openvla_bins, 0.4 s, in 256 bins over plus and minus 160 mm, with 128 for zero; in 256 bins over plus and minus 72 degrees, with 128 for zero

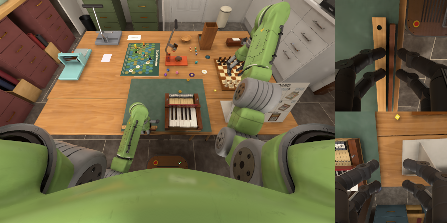R 376 -225 629, 0 45 89, 100 0 0, 34, tips 18 -25 147, 18 25 147, -18 25 147, -18 -25 147. L -139 116 760, 0 45 89, 0 89 -45, 16, tips 18 16 147, 18 -16 146, -18 -16 147, -18 16 146. Base. Head 0 63. Camera 1563, 0 -45 -89

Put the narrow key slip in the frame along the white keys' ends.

128 128 128 128 128 128 69 128 128 128 128 128 128 128 128 128 128 128 128 128 131 134 128 128 128 32 128 128 128 128 128 128 128 128 128 128 128 128 128 128 128 128 128
